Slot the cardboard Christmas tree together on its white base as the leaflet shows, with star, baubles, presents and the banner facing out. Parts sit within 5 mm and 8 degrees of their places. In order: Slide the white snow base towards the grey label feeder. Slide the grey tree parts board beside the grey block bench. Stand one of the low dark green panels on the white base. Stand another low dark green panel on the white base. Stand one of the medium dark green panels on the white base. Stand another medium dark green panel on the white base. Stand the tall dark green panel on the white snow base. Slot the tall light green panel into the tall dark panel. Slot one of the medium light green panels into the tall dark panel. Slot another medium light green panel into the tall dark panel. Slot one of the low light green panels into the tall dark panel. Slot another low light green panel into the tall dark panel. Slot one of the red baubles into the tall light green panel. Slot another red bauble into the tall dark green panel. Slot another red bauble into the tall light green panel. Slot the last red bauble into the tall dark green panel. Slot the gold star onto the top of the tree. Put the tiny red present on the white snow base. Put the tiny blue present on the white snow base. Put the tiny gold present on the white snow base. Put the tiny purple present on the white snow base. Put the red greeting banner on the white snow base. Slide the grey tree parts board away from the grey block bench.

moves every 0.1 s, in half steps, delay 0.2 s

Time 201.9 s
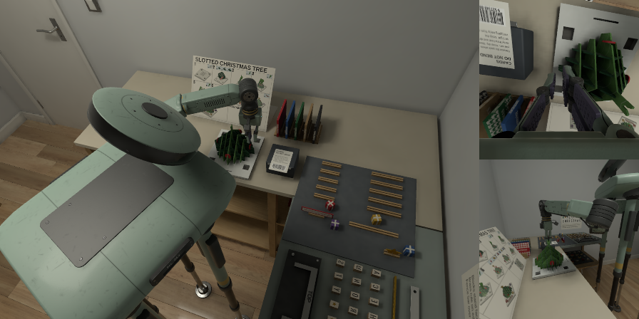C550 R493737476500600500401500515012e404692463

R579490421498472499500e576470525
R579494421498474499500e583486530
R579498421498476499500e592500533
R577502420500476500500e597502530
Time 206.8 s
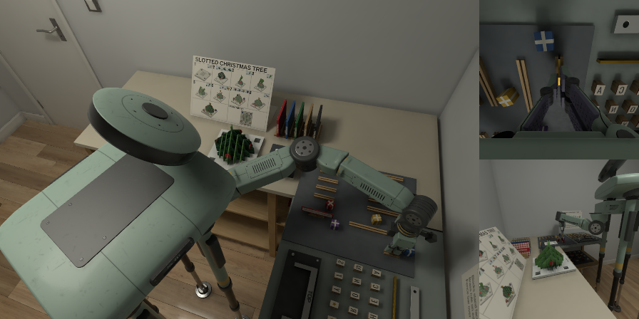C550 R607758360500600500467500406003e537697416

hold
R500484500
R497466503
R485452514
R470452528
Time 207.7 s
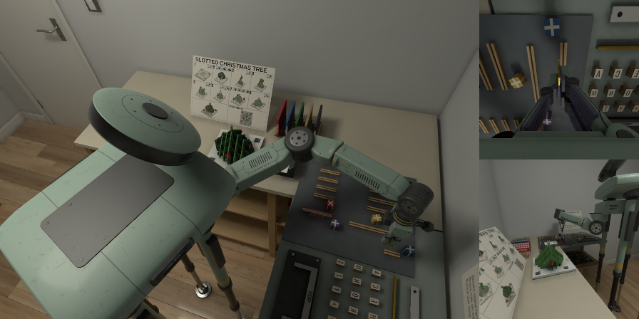C550 R601747365501600500467500406002e532690424

R421460573
R421464573e432482576
R422468571e439510576
R420468575e433514575
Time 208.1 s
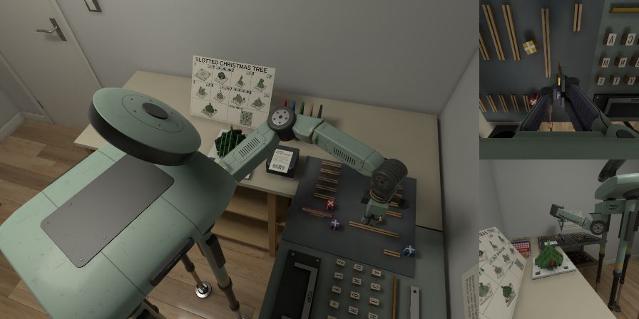C550 R584736381501600500466500406002e515682445

R420470576
R420472575
R418472574
R420472575
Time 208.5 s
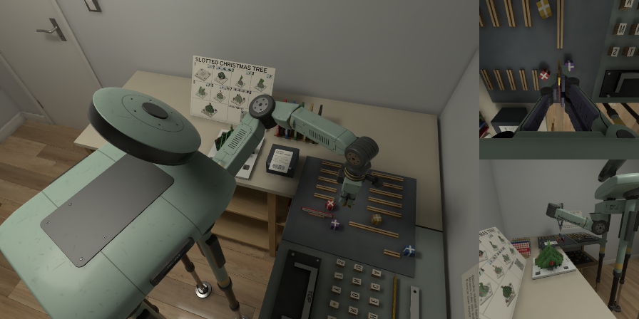C550 R569731395501600500467500406002e504683457

R420474575
R420476575e401498539
R418476576e396498533
R418476574
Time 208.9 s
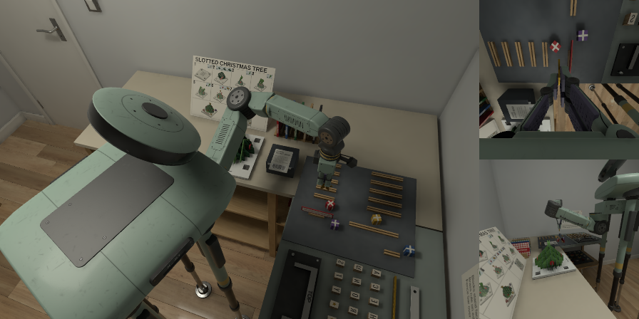C550 R552725411501600500467500406002e484682468

R418478576
R420480575
R420480576e391504504
R420480575e380482487
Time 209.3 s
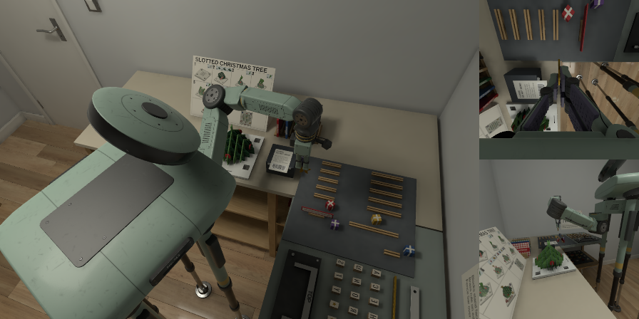C550 R535720426501600500467500406002e462684474

R418480576e380486481
R418482574e387486473
R417486578e392496470
R418486574e401492463
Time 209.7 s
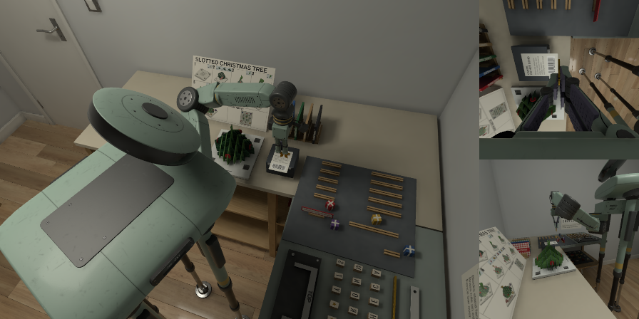C550 R518715442501600500467500406002e437683473

R418486574e410498461
R420488575e417492453
R420490576e425496454
R420494576e432490450
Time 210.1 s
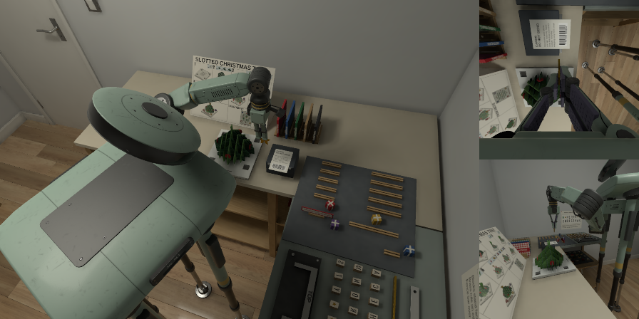C550 R500712458501600500466500406002e415682466

R418498576e440502459
R420502575e448502459
R427510568e456500462
R436518559e465506472
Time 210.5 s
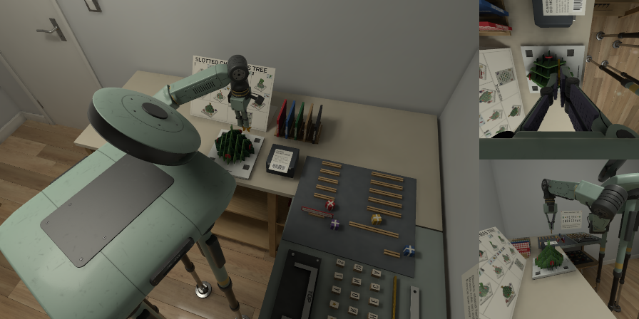C550 R481711476501600499466499406002e397682454

R458524539
R480526521
R496516507
R499506502
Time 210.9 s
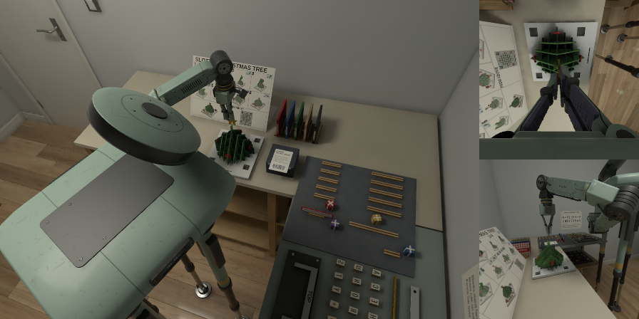C550 R469714486501600499467499406002e392684450

R500500500
hold
hold
R500504500
R500510500500498500500
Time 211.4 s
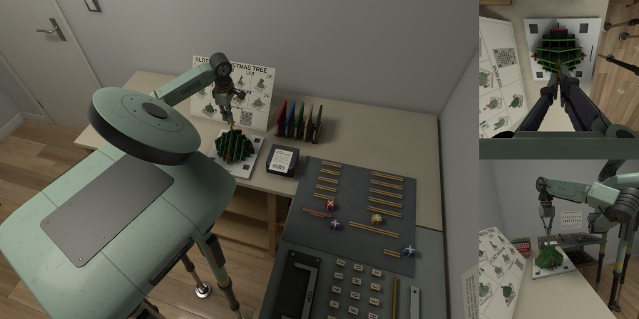C550 R469716487500600500467500406002e392685450

R500512500
R500512500
R500510500
R500512500
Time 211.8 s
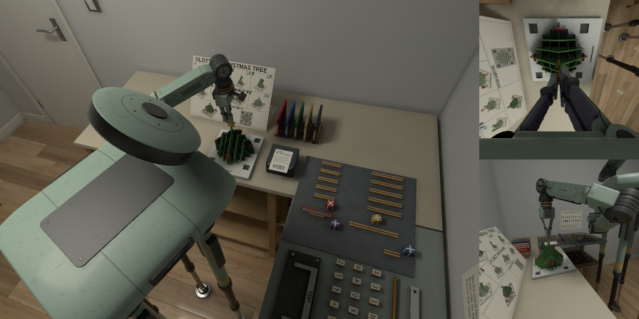C550 R469719487500600500467500405002e391686450

R500512500
R498510499
R500510500e496496494
R500512500e497488491
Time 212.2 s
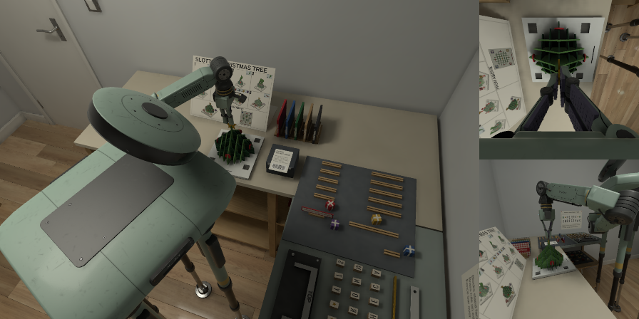C550 R469721487500600500467500405002e391687450

R500512500e496486488
R500510500500500500510e497486489
R500506500500500500503e498490493
Re499496497
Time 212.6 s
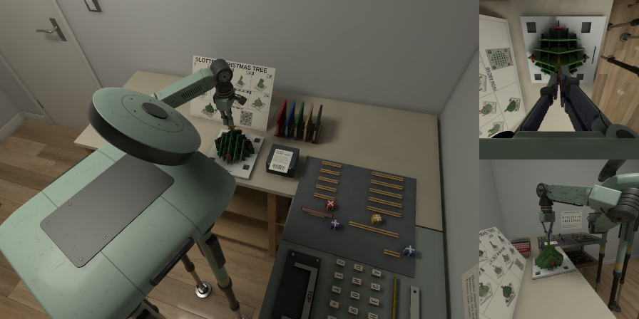C550 R468723487500600500467500405002e390685449

hold
hold
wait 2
R500484500500502500500
R503468499500504500530
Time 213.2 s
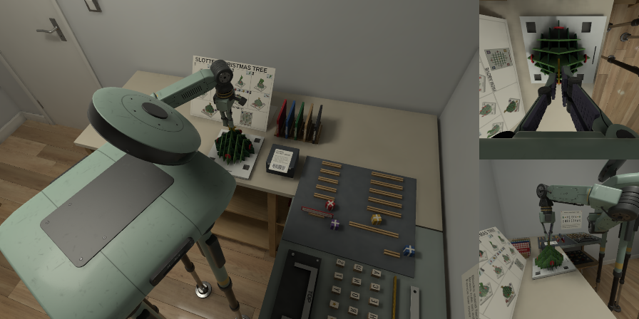C550 R468724487500600500467500405008e390684448

R512462489500508500500
R527468477500512500500
R549480461500516500500
R566494448500516500500
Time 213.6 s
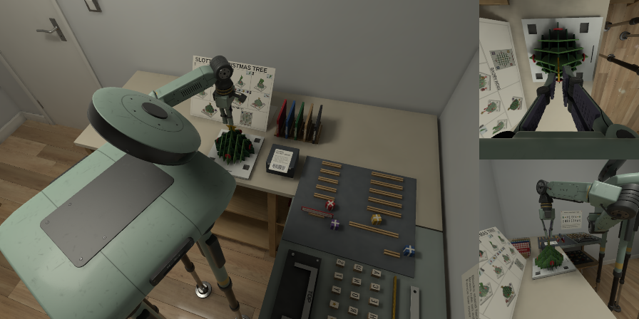C550 R470717486500600500463500407018e393681448

R575508439500514500500
R581516434498512499500e544480525
R584522431498512499500e552478528
R585526429500512500500e559498543
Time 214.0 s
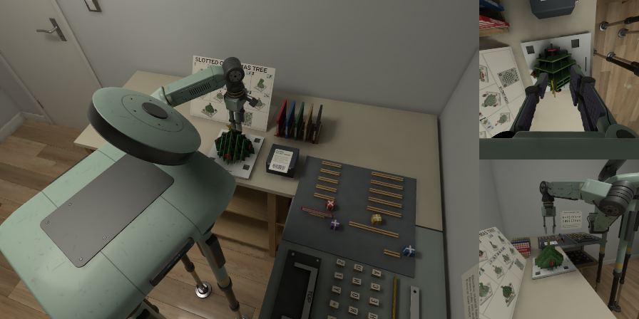C550 R484717475500600500453500411038e401677453

R582528432501510498500e567516552
R581530434499510497500e574514550
R581532434498510499500e583522553
R582534432498510499500e592518547
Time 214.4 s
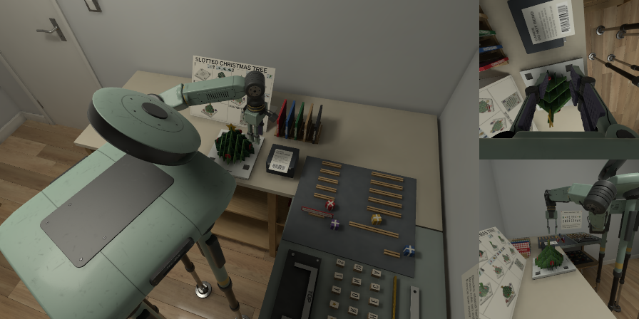C550 R500722462499600500447500415038e411677461

R582536432499510497500e595512536
R579534434501510498500e602524536
R579536434501510498500e606524529
R580538436498510499500
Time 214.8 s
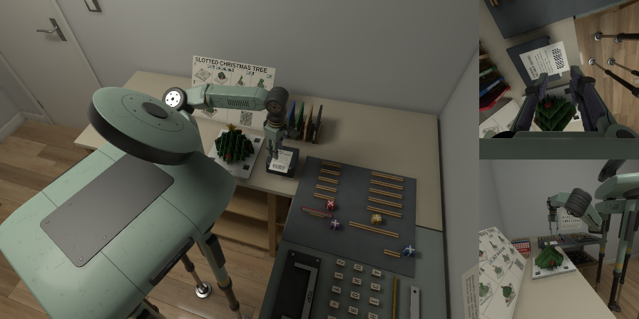C550 R517729448500600500441499419038e431679470

R580538436498510499500
R581538434501510498500e610520505
R578538436501510498500e611538503
R578540437499510497500e608536494
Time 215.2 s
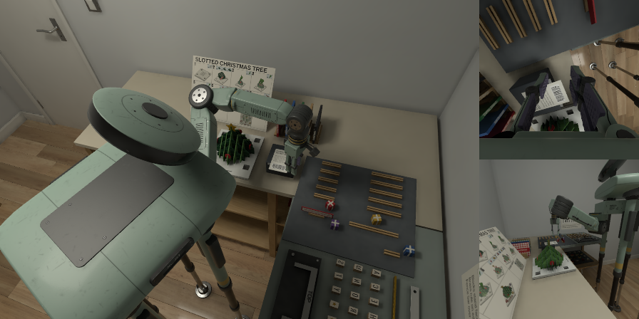C550 R534737433499600499435499424038e454682474

R580542436501512498500
R580542438501514498500
R572540442501514498500
R561534451499516497500
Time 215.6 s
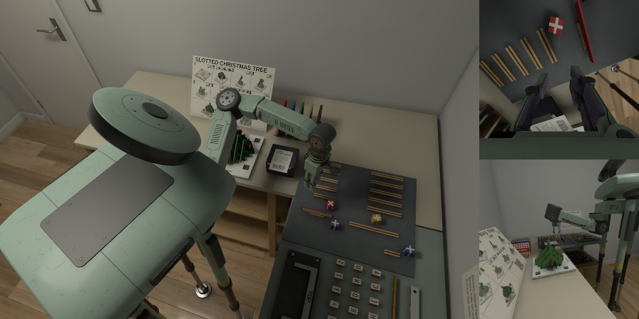C550 R553746418499600500428499430038e484689471

R542524468499514497500
R524514485499512497500
R509506497
R503502499501502498500
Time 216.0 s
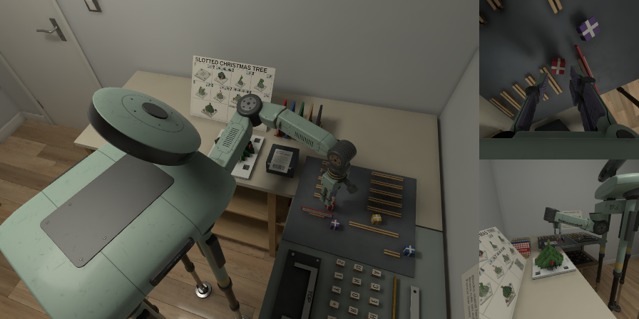C550 R564753409499600500422499437038e494692466

R500500500
hold
hold
hold
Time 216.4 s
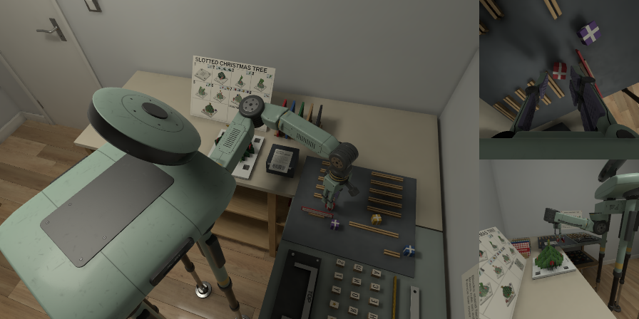C550 R565754408500600500420500440038e495692466

R500508500500508500500
R499516497500516500500
R499522497500514500500
R498524499
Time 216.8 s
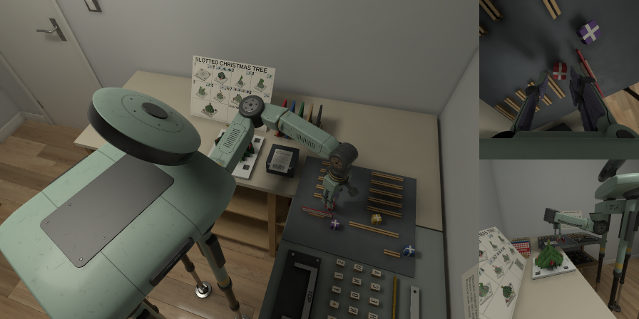C550 R565755408500600500418500443038e495693466

R500524500
R500522500
R500516500
R500510500
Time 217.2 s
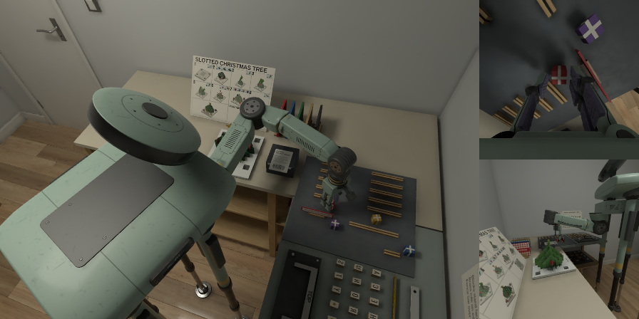C550 R565759408500600500416500446038e496695467

hold
R500502500
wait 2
R500500500500500500482
hold
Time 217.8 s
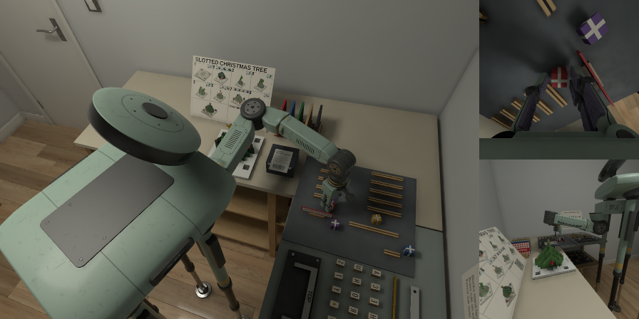C550 R565761408500600500416500446038e496696467

hold
hold
hold
hold
